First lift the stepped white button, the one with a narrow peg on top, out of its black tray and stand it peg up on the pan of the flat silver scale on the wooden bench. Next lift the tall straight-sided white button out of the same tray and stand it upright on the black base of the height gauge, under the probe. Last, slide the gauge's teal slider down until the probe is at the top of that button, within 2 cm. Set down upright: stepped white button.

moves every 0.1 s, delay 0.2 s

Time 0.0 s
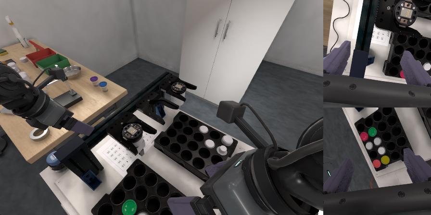C547 R516572271458589517576525559094e598525204 L438590321523592531583498444094e358545270

hold
B500500497
B499500487
B499500475
B498500463
B498501452
B497501442
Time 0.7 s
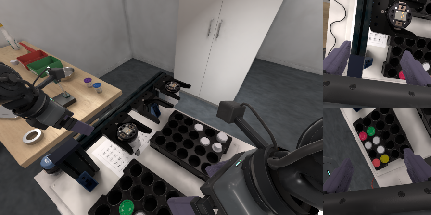C547 R516572271458589517576525559094e598525206 L438590321523592531583498444094e357545268

B497501434
B496501429
B496501426
B496501425
B497501425
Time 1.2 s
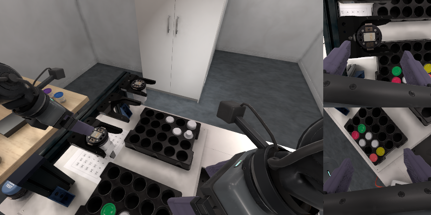C547 R517572271458589517576525559094e598525207 L438590321523592531583498444094e356545267

B497501428
B497501433
B497500441
B497500449
B498501460
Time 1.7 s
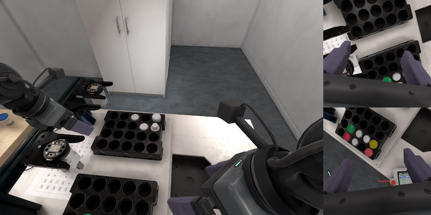C547 R516572271458589517576525559094e598525207 L438590321523592531583498444094e356545267

B499501471
B499500484
hold
hold
hold
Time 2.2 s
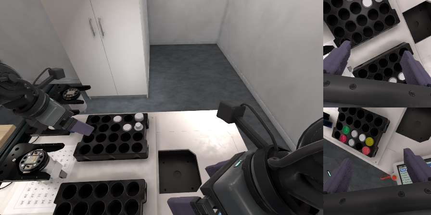C547 R517572271458589517576525559094e598525204 L438590321523592531583498444094e358545270

hold
hold
R509506505500503499500 L504508506500499500497e503494502
R519512510500507498497 L509517514500497500491e507487506
R529518516501511498500 L515525521500496500500e512480511
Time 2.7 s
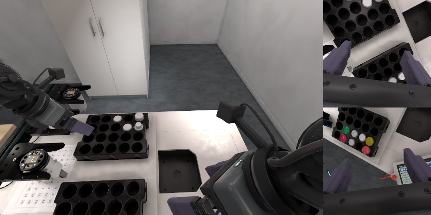C547 R517572271458589517577525559094e598525204 L438590321523592531583498444094e358545270

R536523520501513497495 L518531526500495500485e518476518
R539526521501515497500 L520534528500494500500e521487532
R540526522502516496500 L520534529501493500494
R539525521501514496500 L520534528501494500500
R536523519501513497496 L519532526501495500494
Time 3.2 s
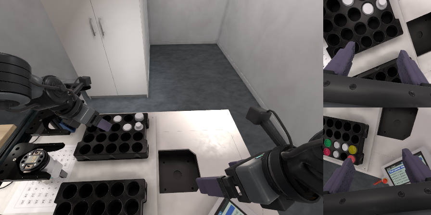C547 R535584281467591527590521540089e601529202 L447606334519593532588498452073e365537280

R535522518501513497500 L518530525501495500500e526493528
R536522518501514496500 L517530525500494500500e531486525
R537523519502514496500 L518532527500494500494e534489527
R539525520502514496500 L520534529501494500500
R541526521501515496496 L521535529501494500494
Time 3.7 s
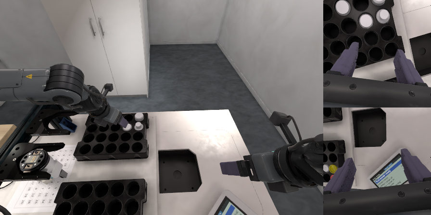C547 R555597291481592535598514515085e604535203 L457624348515593534592499462061e379536298

R541526522501516497500 L521534528501495500500
R541526522502516497500e500510509 L519530526501495500497
R542526521502515496500 L515524520500496499500
R542526520501515496496 L510516513500498499500
R541526521501515496500 L504507506
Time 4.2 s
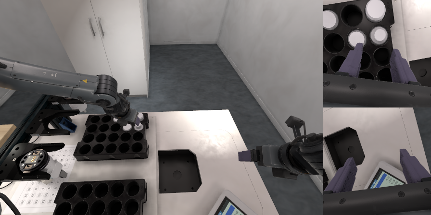C547 R578612303498592540599508487081e605541206 L467642363510593536596500472052e401534314

R540526521502515496500
R539525520502515496500
R536522517501514497497
R527517514501511497500
R518511510501507498500
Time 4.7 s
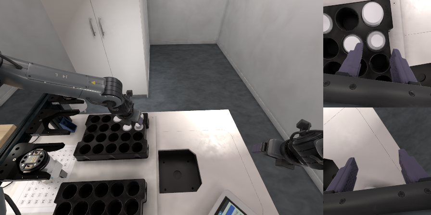C547 R600626314516591539592502460074e604549215 L469645365510593536596500473052e406536317

R508505505
hold
hold
hold
hold
hold
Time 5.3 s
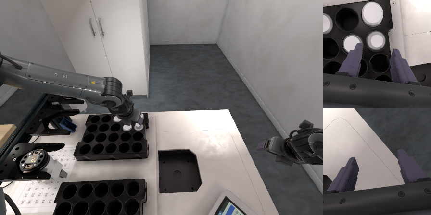C547 R607630317521590538588500452074e602553219 L469645365511593536596500473052e406536316

R499499501
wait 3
L501509504
L502518509
L503521510
L503520509
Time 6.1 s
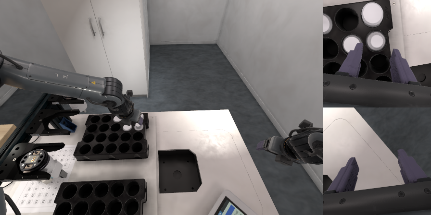C547 R606630318521590538588500452074e602553219 L469646366510593536596500473052e407537317

L502518507500501501500
L502515506
L501513505
L501512504
L501507503
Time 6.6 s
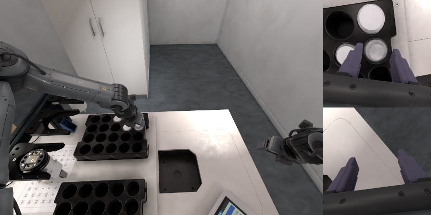C547 R607630318521590538588500452074e602553219 L470656371510593536596501472052e413541321

hold
hold
L500500500500500500460
L500500499500500500460
L500500500500500500460
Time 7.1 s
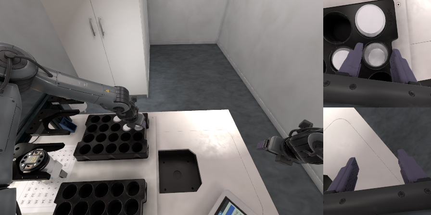C547 R606630318521590538588500452074e602553219 L471660372510593536596501472052e415543322

L499500500500499500460
L500500500500500500466
hold
L500500500
hold
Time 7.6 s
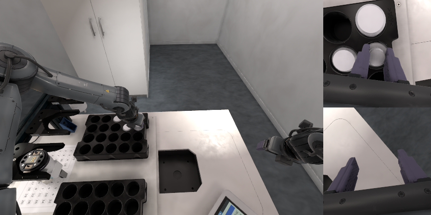C547 R607630318521590538588500452074e602553219 L470660372510593536596501472029e415543322

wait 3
L500491500
L500480500
L500471500
L500465500
L500458500500501500500
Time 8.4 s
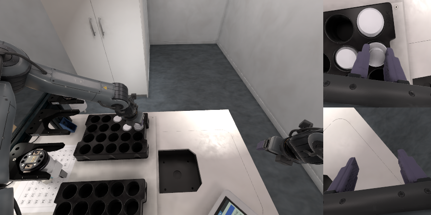C547 R607630318521590538588500452074e602553219 L470654372510593536596501472029e413541321

L501453498500502500500
L505452492500503500500
L510454485500503500500
L513456482500503500500e494482486
L514456481500504500500
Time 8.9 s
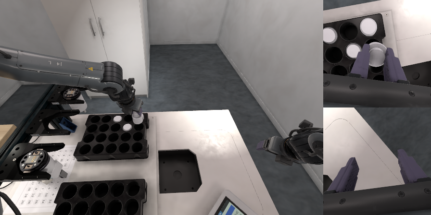C547 R606630318521590538588500452074e602553219 L472629369512593536595500468029e407530314

R500500500 L514456480500504500500
L514456480500504500500
L514457481499504500500
L513460482499503500500
L511468485500502500500
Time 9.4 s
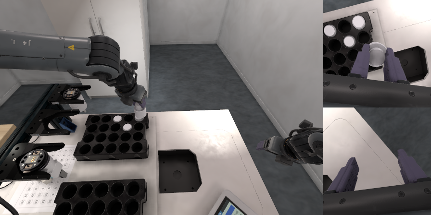C547 R607630318521590538588500452074e602553219 L479605358515592535592500462029e404520305

L508478490500502500500
L504488495
hold
L500500500
hold
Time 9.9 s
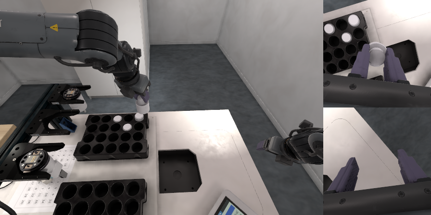C547 R607630318521590538588500452074e602553219 L484592353516593534591500459029e405513299

B500500501
B499502507
B498507518
B496512530
B494516542
B492519552
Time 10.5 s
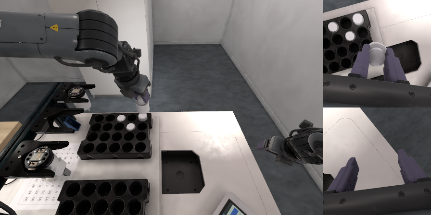C547 R607629317521590538588500452074e602553218 L484592353516593534591499459029e407513300

B490522561
B489524568
B489526572
B489527575
B488527576
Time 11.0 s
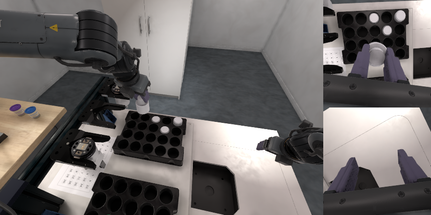C547 R606630318521590538588500452074e604553215 L484592353516593534591499458029e409513301

B488526574
B489525569
B490523563
B492520556
B494516546
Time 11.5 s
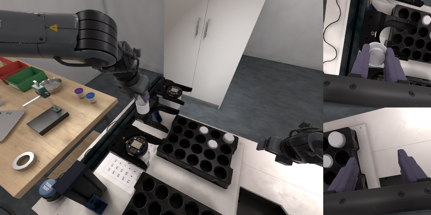C547 R606630318521590538588500452074e603553216 L484592353516593534591499458029e409513301

B495512534
B496509523
B498504511
hold
hold
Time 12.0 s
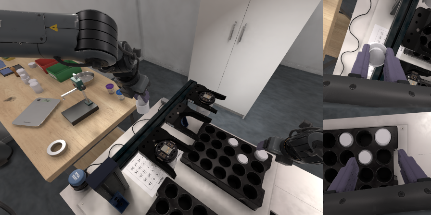C547 R606630318521590538588500452074e602553219 L484592353516593534591499458029e406513300

hold
hold
hold
hold
R505507503
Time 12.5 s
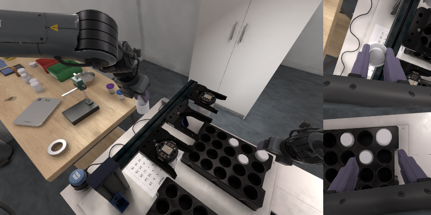C547 R607630318521590538588500452074e602553219 L484592353516593534591500459029e405513299

R511516506
R515524509
R518526510
R515523509
R512517507
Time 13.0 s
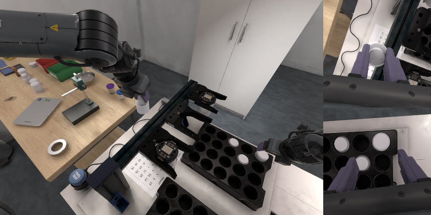C547 R612637321521590538588500452074e601557222 L484592353516593534591500459029e405513299

R506509504
R502503501
hold
hold
hold
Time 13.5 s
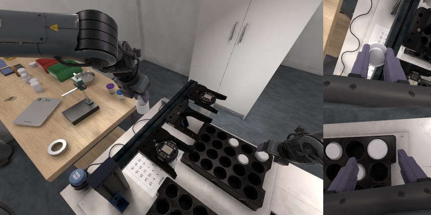C547 R616644323521590538588500452074e599562225 L484592353516593534591500458029e405513299

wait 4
R502510504
R504519508
R504523510500499499500
R504522510
R504520508
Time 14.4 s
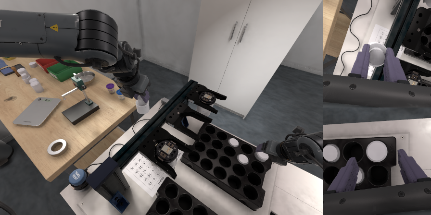C547 R617648325521590538588500452074e598565227 L484592353516593534591500459029e405513299

R503515507
R503513506
R503512505
R501508503
hold
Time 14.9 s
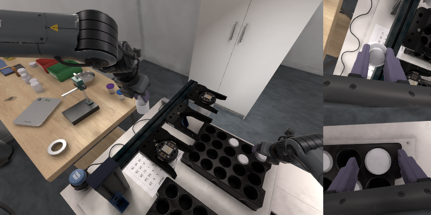C547 R619658329521590539588499453074e593572232 L484592353516593534591500459029e405513299

hold
R501500500500500500460
R500500500500500500460
R500500500500500500460
hold
R500500500500500500460
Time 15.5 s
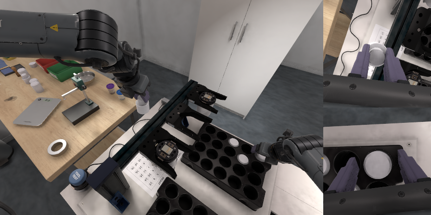C547 R619660330521590539588499453074e592573234 L484592353516593534591499458029e405513299

R500500500500500500460
R500500500500500500490
R500500500500500500490
R500500500500500500490
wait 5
R500491500
R500480500
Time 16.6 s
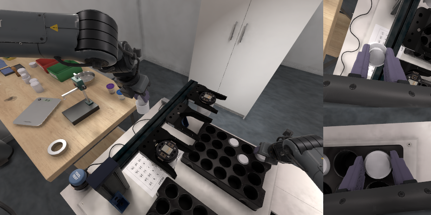C547 R619660330521590539588499453048e592573233 L484592353516593534591499458029e405513299

R501470500
R500464500
R499457500
R496454499
R485455497
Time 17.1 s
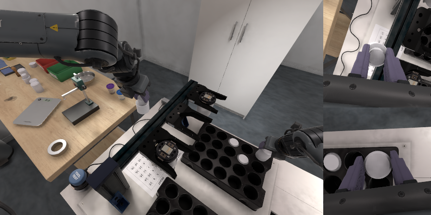C547 R619645330521590539588499453048e593566232 L484592353516593534591499458029e405513299

R474459495
R468462494500499501500e501473491
R467464493e499473492
R466464492
R465464493
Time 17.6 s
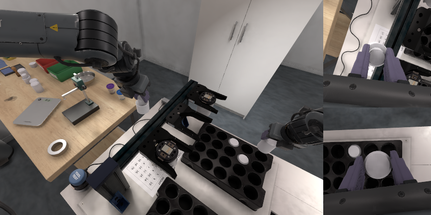C547 R608622327520590539589500454048e595552227 L484592353516593534591499458029e405513299

R465465494500499500500
R465465494e489474498
R466465493e485469497
R469467493e482467496
R475475495e485475497
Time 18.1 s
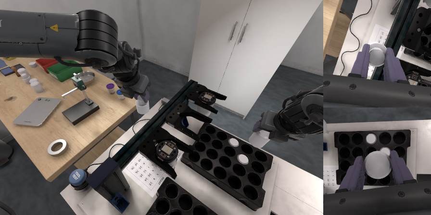C547 R589602323520589540589500454048e592539225 L484592353516593534591499458029e405513299

R482482497
R491491498
hold
hold
R500500501500499500500
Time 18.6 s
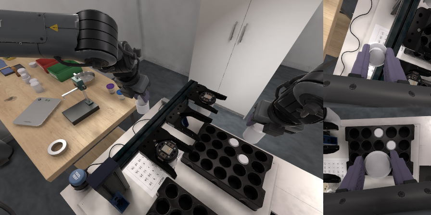C547 R579592321520590540589500454048e586528223 L484592353516593534591500458029e405513299

hold
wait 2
B499503500
B498508500
R499500500 B496515500
B494521500
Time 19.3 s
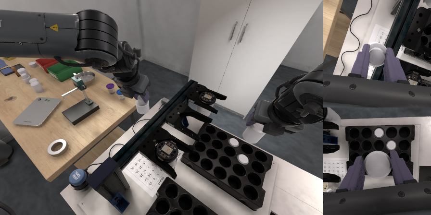C547 R579592321520590540589500455048e585528223 L484592353516593534591499459029e405513299

B492527499
B491532499
B489537500
B488542500
B487547499
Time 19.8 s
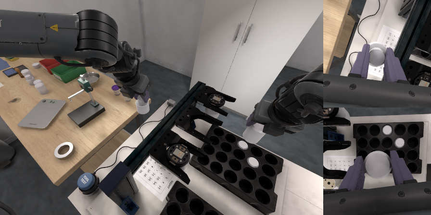C547 R579592321520590540589500455048e586528223 L484592353516593534591499459029e405513299

B485552499
B484556500
R499500500 B483559500
B482561499
B482564499
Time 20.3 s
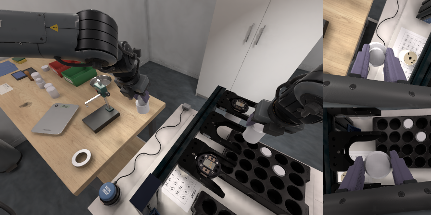C547 R579592321520590540589500455048e586528223 L484592353516593534591499459029e405513299

B481566499
B481568499
B480569500
B480570500
B480569499
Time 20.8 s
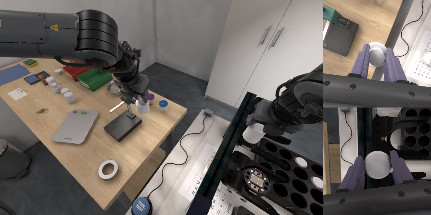C547 R579592321520590540589500455048e586528223 L484592353516593534591500459029e405513299

B481569499
B481567499
B481566499
B482563499
B483561500
